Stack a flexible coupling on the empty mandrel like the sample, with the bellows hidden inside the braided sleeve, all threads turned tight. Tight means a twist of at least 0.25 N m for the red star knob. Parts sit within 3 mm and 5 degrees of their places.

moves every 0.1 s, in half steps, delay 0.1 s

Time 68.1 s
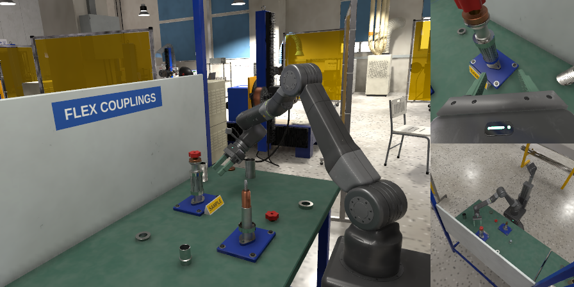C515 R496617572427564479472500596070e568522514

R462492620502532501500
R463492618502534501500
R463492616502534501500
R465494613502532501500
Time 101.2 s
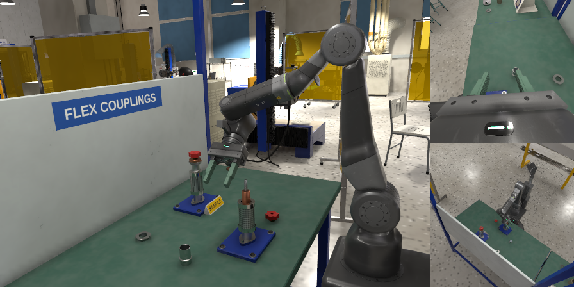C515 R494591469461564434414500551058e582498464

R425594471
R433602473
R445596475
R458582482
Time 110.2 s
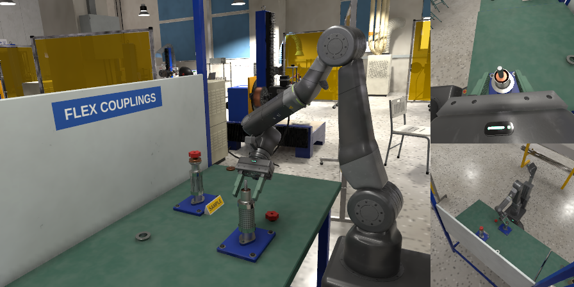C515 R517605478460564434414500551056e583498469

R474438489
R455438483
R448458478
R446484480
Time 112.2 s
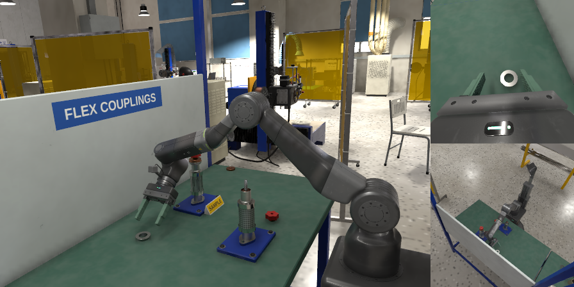C515 R436632497461564434414500551078e524542492

R497502503
hold
hold
hold
hold
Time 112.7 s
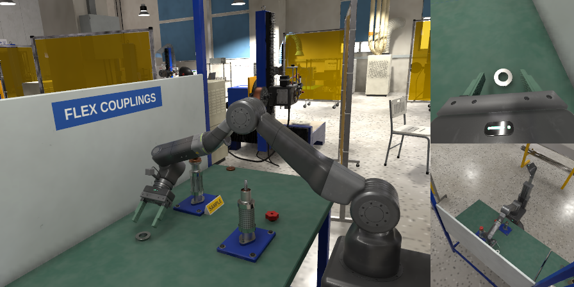C515 R433634498461564434414500552078e522544493

R503496499
hold
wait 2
R497512491
R492528480
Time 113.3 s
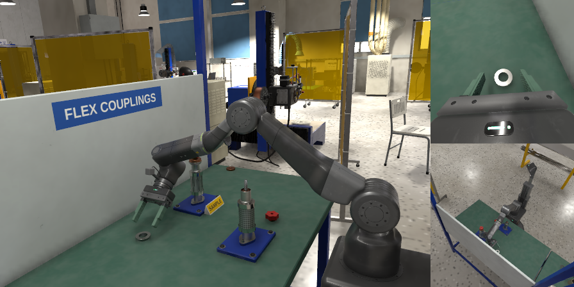C515 R433634498461564434414500552078e522544493

R491536482
R495534490
R499526496
R501516496
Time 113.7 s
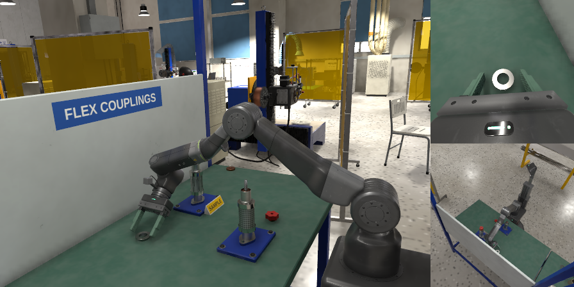C515 R432642495461564434414501552078e519548492

R503506499
hold
hold
hold
R500498500502500501460
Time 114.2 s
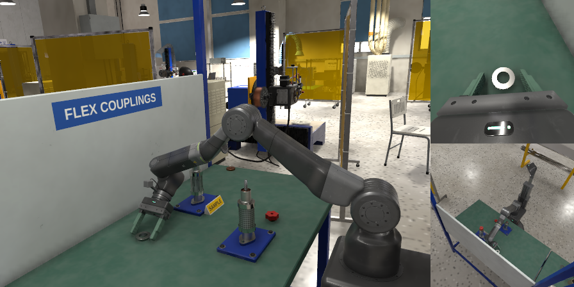C515 R432644495461564434414500551078e519549492

R500498500502500501460
R503498499500500500460
hold
R502498501500500500460
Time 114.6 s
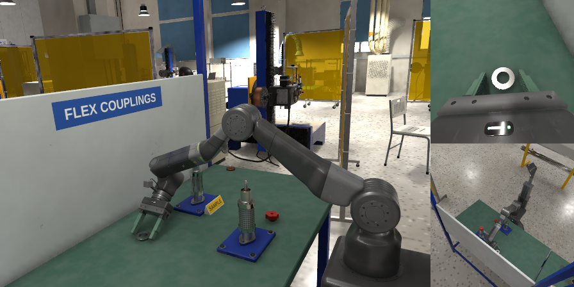C515 R432644495461564434414500552060e519549492

R502498501500500500460
R501498498500500500490
R501498498500500500490
R503484499500500500490
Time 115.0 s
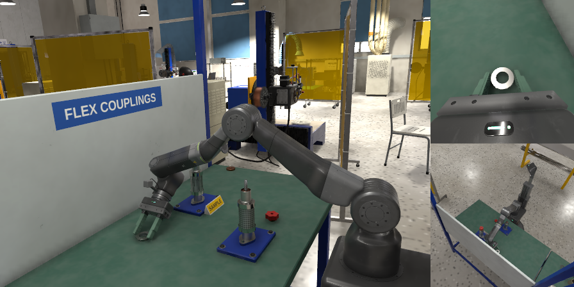C515 R432644495461565434414500552051e519549492

R506460500
R522436497
R549422491
R577418485
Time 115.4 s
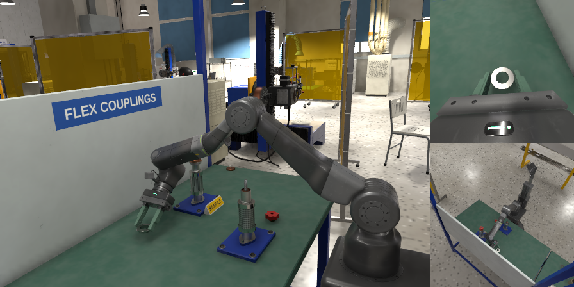C515 R435634494461565435414500552051e522544491

R592422482
R601428481
R604428480
R604428480
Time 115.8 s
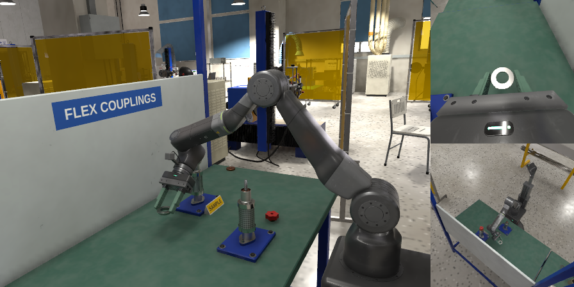C515 R455617491460564435415500552051e538524486

R603430482
R604432480
R604432480
R606432480
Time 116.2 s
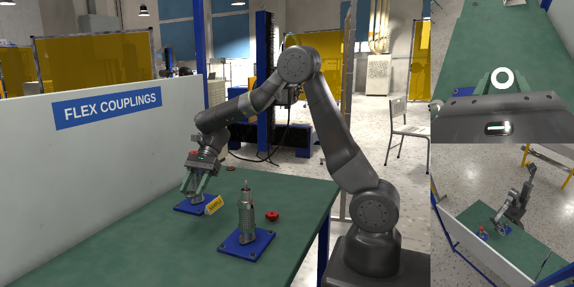C515 R478602486460565435415500552051e558509479

R606436479
R608440479
R610446480500498500500
R601460481
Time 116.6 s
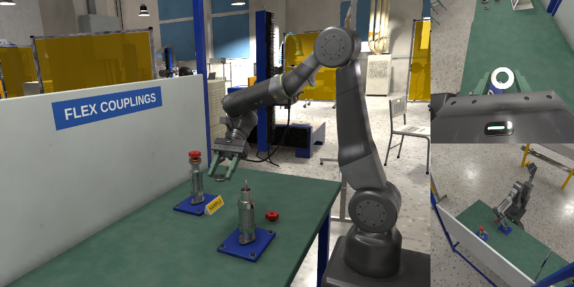C515 R501588482460565435415500552051e580499469

R584480482
R559496488
R529504495
R511506499
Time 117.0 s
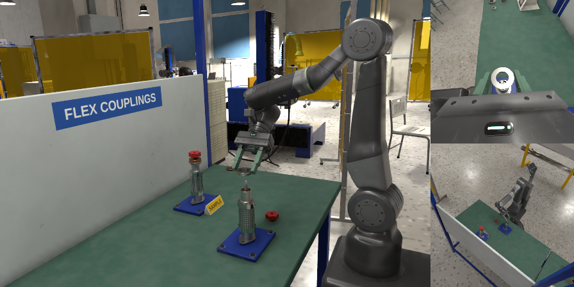C515 R518585479460564435414499552051e594496460

hold
hold
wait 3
R498502499
hold
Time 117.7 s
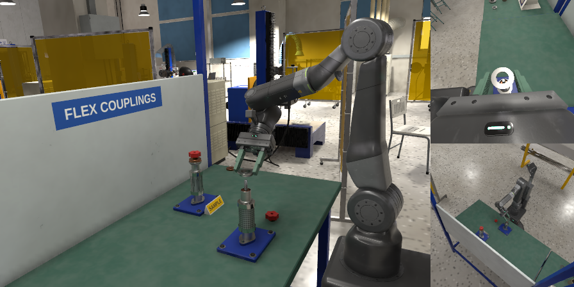C515 R518585479461565434414500551051e594495460

hold
hold
R501520498
R500542500
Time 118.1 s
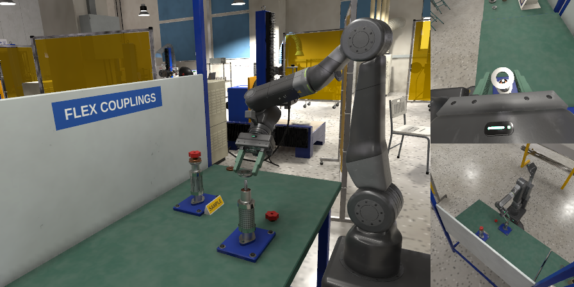C515 R518586479461565435414500551051e594496460

R500552500
R500548500
R501536498
R500522500
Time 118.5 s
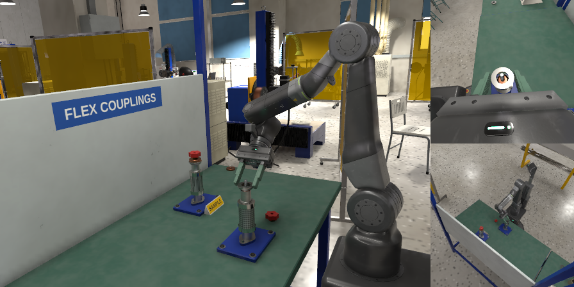C515 R518596479461564434414500551051e588497465

R502510501
R503502499
hold
hold
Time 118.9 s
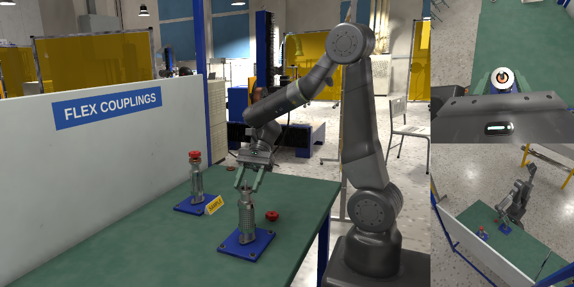C515 R518599479461565434414500551051e587497466

R500500500500500500525
hold
hold
hold
R504498501
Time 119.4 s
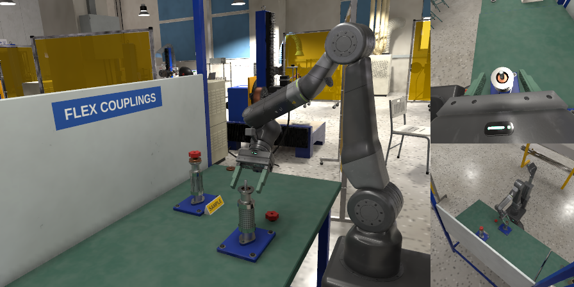C515 R518599479461564434414500551076e587497466

R515494520
R526488542
R535486566500502500500
R540486583500506500497
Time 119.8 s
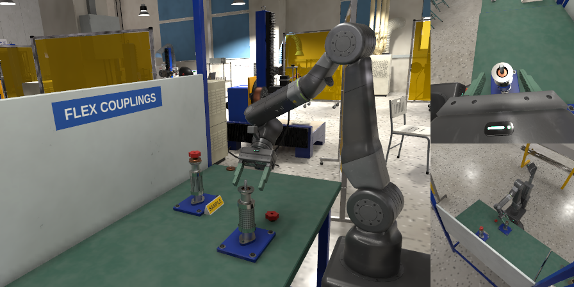C515 R520598483461564434414500551076e587497468

R534494596500512500500
R521504606500518500500
R506516616500528500500
R494524620500536500500
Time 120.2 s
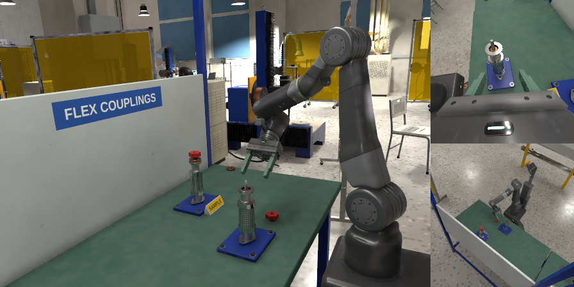C515 R527597505455564438419500559073e586499477

R489530623500540500500
R486532624501540498500
R486532624501540498500
R486532624502542501500
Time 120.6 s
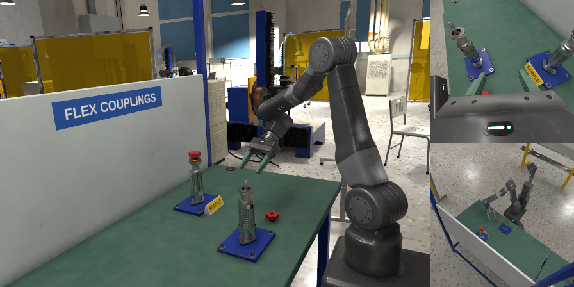C515 R525603533440564453439501579073e583505492

R488532625502542501500
R488530625502542501500
R485530626502542501500
R488530625502542501500
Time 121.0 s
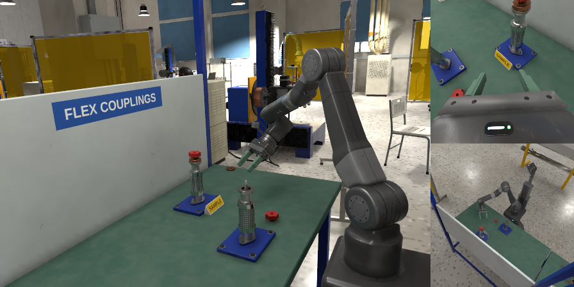C515 R523610561428564473466500594073e582512506

R490530625500542500500
R490530625500542500500
R488530625503542499500
R490530625503542499500
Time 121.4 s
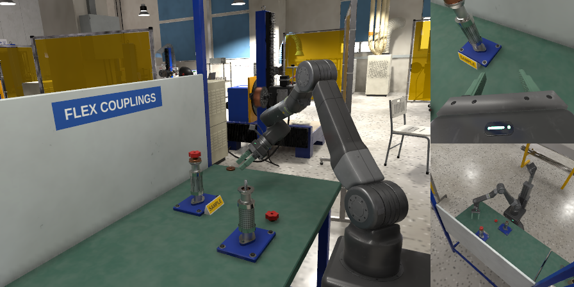C515 R520617589423564496496501600073e581521519

R492530626502542501500
R492530626502542501500
R492530626502542501500
R492528626502542501500
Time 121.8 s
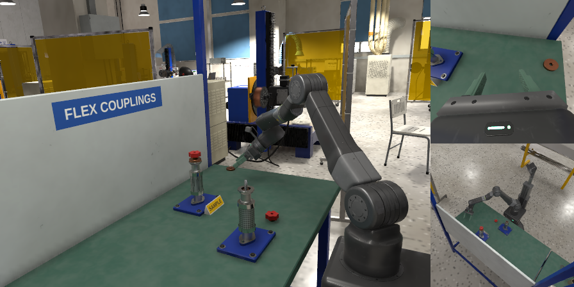C515 R518625618426565520526501596073e577532530

R492528624502542501500
R492528618502542501500
R494522599502534501500
R494516576502526501500
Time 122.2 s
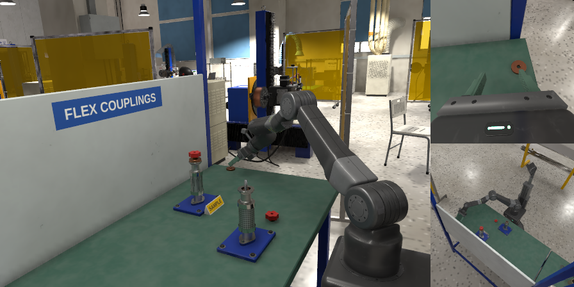C515 R517632645436565541555501584073e572548540

R495508547502518501500
R496500520502510501500
R496496505
hold
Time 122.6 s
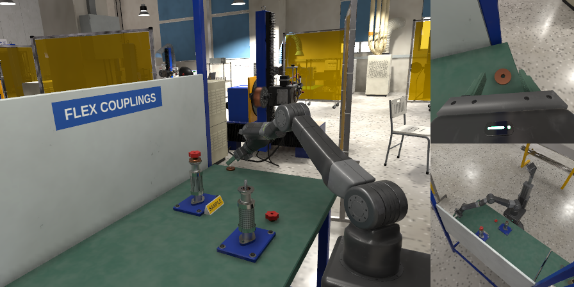C515 R517635657442565549565501576073e569558544

R499498497
hold
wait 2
R499496496
hold
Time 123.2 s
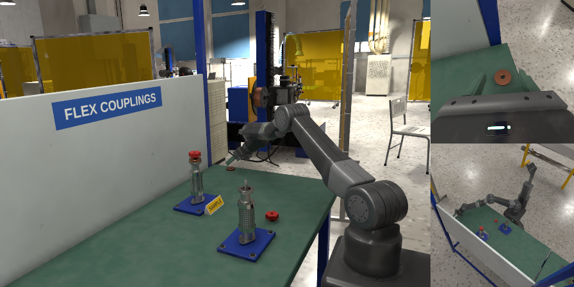C515 R516634657442564550566501575073e568558544

hold
R501496496
hold
hold
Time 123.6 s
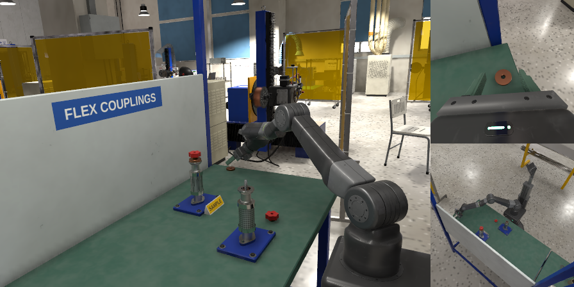C515 R516634657442564550566501575073e568557544

R492512506
R484528511
R486536510
R492532504
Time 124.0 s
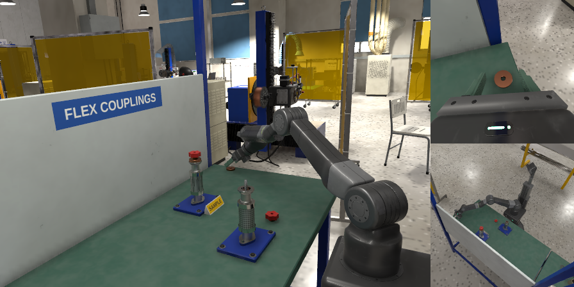C515 R514639659442564550566501575073e567561545

R498522499
R499512497
R501504498
hold
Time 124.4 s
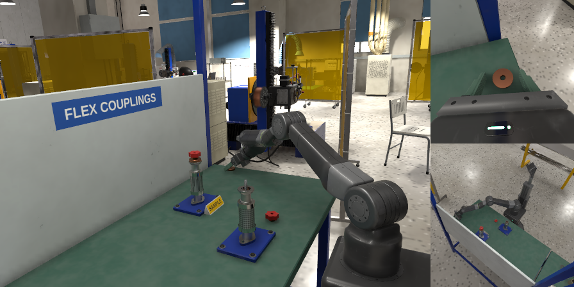C515 R513643660442564550566500575073e566566547

hold
R501498496501500498460
R501498498501500498460
R499498497500500500460
R501498498500500500460
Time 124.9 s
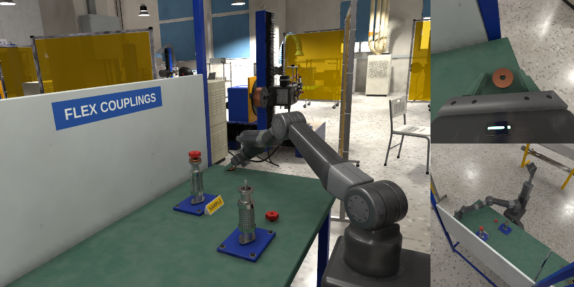C515 R513644659443565550566500575072e566566547

R501496496502500501490
R501496496502500501490
R501494498500500500490
R501472496
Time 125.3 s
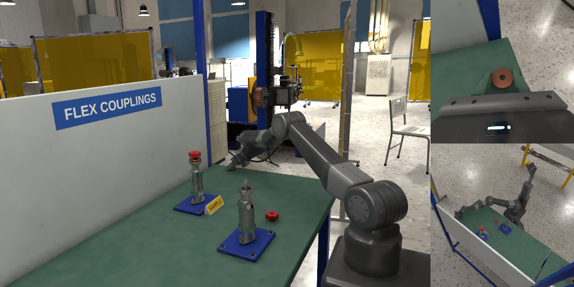C515 R513644659442564551566500575048e566566547

R501448485500496500500
R499436458500490500500
R500438430500482500500
R498444404500474500500
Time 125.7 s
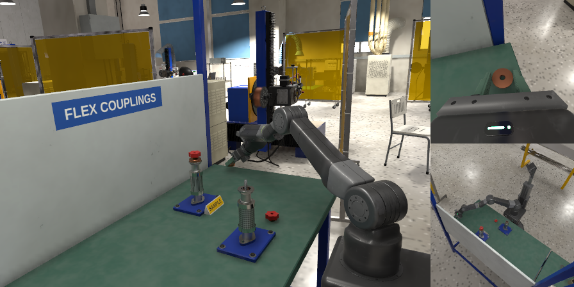C515 R513635656441565548563500578048e567558543

R498452386500468500500
R497456377499464502500
R499458377499464502500
R499458377498466499500
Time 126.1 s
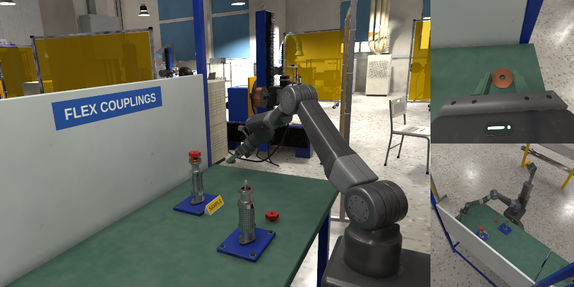C515 R513624632431564534544499590048e572538533

R499458375498466499500
R500458374500464500500
R499458375500464500500
R499456375500464500500
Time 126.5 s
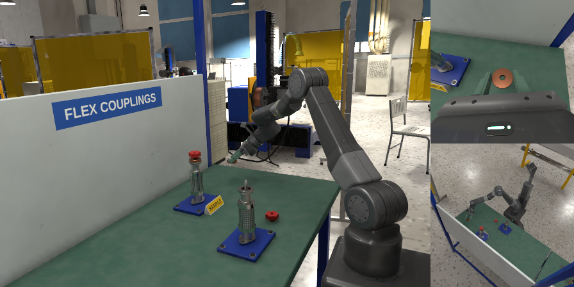C515 R513616605425564516520499598048e577524521

R499458375498464499500
R502458374498464499500
R502458374500464500500
R501458376499466502500
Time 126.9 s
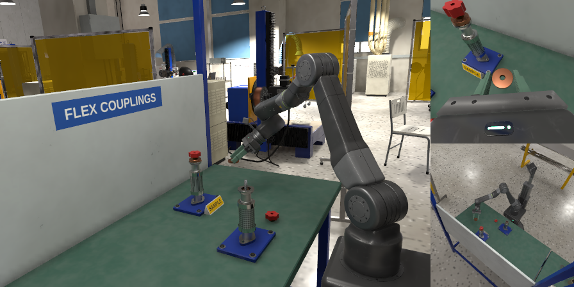C515 R513607578424565495494500600048e580513508

R503458377497466501500
R504458375498464499500
R504458375500464500500
R504458375500464500500
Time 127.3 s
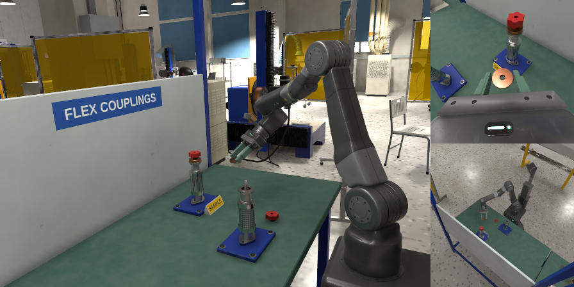C515 R514598551427564476468500595048e583505493

R504460375500464500500
R504464375498464499500
R506466375498464499500
R506468375500464500500
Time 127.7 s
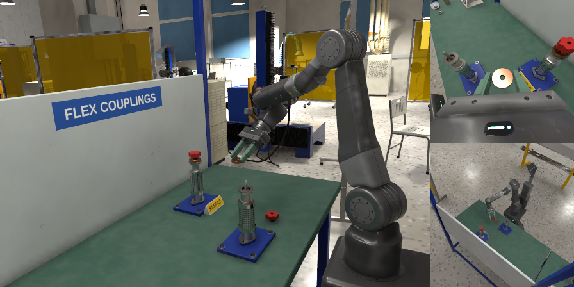C515 R515590524436564458444500583048e587499478

R506470374500464500500
R506478374500464500500
R506486380498466499500
R506498399498472499500
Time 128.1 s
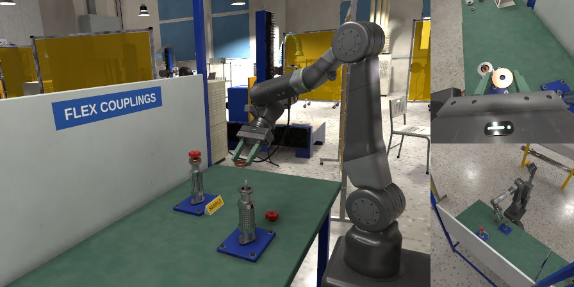C515 R517584497450565443424499565048e592496465

R506510424500478500500
R504510457500486500500
R502506482498494499500
R500504494
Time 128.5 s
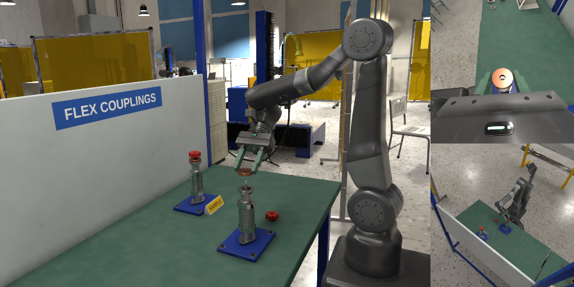C515 R518585480460565435415500552048e595495460

hold
hold
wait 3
R501500503
hold
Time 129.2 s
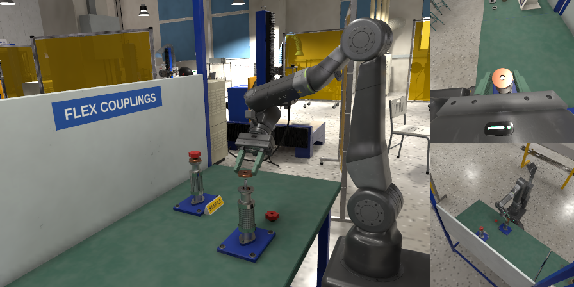C515 R518585479461564434414500551048e594496460

hold
hold
R501514498
R500528500
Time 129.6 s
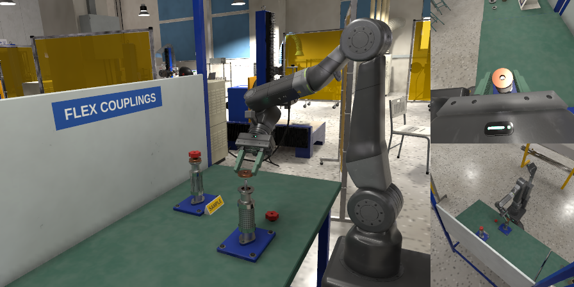C515 R518586479461564434414500551048e594496460

R500534500
R500534500
R501532498
R502526501
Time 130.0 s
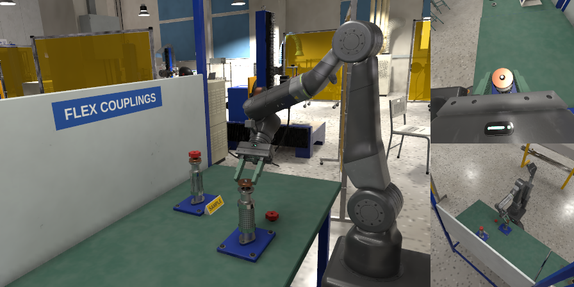C515 R518593479461564434414500551048e590496464

R502514501
hold
R501500498
hold
R501500498500500500525
hold
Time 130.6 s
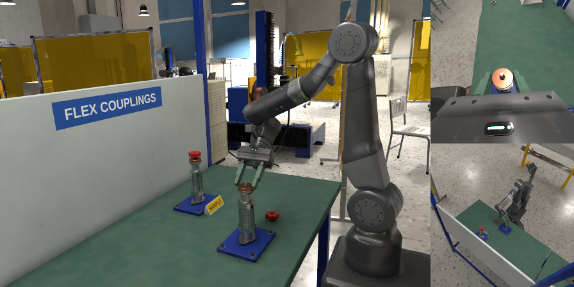C515 R518597479461564434414500551048e588497465

hold
hold
hold
hold
R501496503
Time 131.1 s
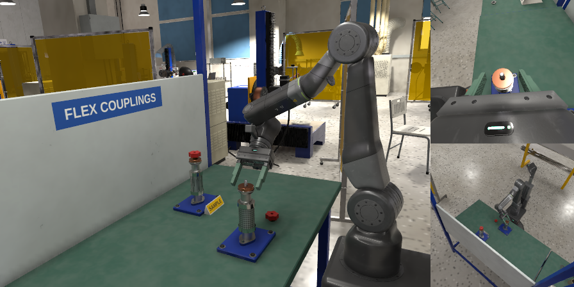C515 R518597479461564434414500551073e588497465

R511484516
R521470532502498501500
R530468544504490499500
R535478546508478496500
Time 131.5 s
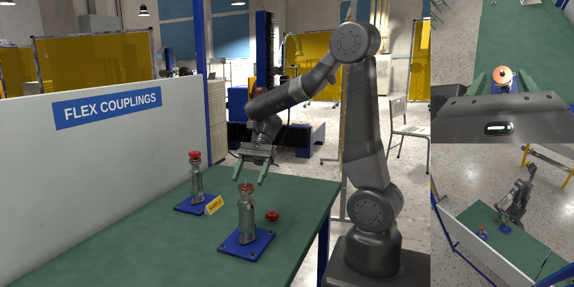C515 R520593483461564434414500551073e590496465

R534504539515462492500
R530528531522448492497
R528544528525438494500
R528550528527432496500
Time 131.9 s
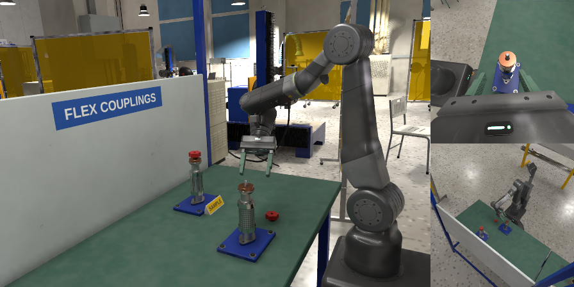C515 R527593492482573434403499526073e585498469

R528552528530430499500
R525552532530432504500
R525552534529432508500
R523552533528430511500
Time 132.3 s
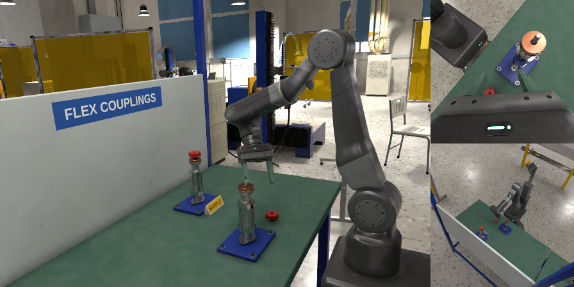C515 R533605499513586450404499474070e576500472

R521550532527430515500
R520550534523432518500
R518548535520432522500
R515548532517432525500
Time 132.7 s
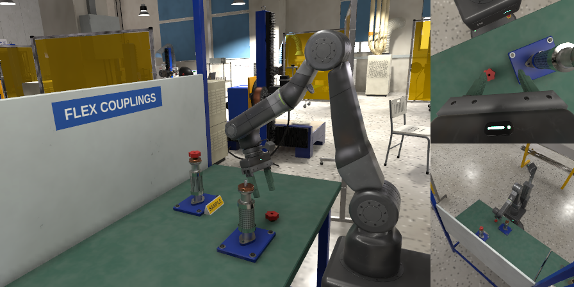C515 R537617507522595478431499428070e574501470

R513548530515432526500
R511546529512434527500
R509538524507444523500
R507528517504458518500
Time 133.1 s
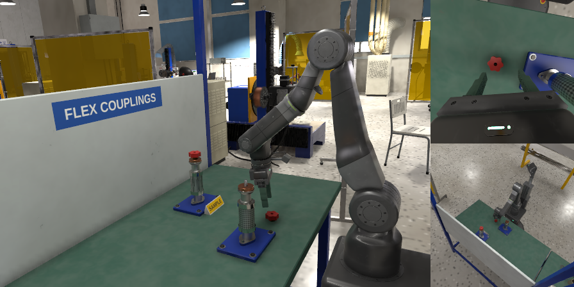C515 R540627514509600497477499403070e576500470

R505516510503474511500
R501506503503488505500
R501502498
R501500498500500500500
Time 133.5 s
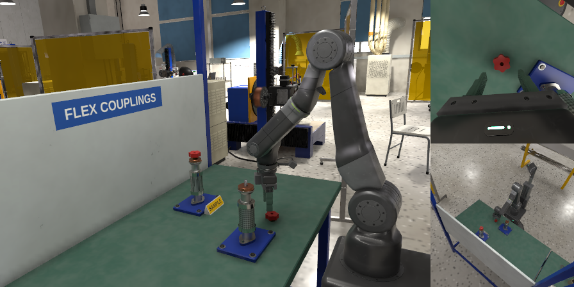C515 R541632517500600500499500400070e576500472

hold
hold
R513516500
R523534499
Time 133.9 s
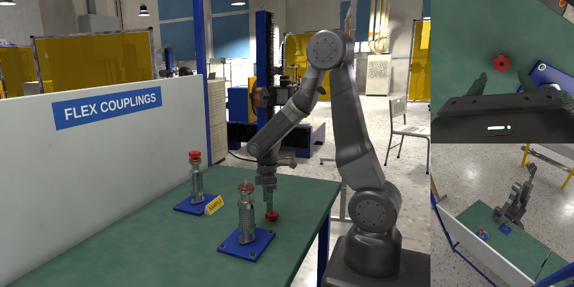C515 R541632517500600500499500400070e576500472

R519544500
R511544497
R504532499
R503518499
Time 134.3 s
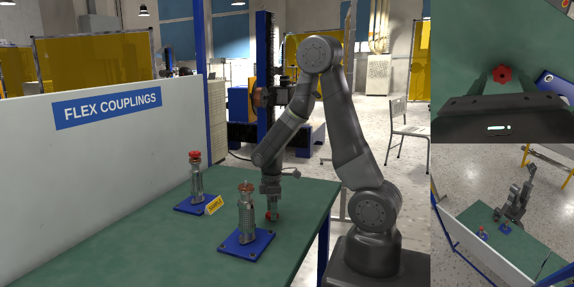C515 R545642517500600500499500400070e571503477

R501508498
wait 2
R500498500500500500460
R500498500500500500460
R503500499500500500460
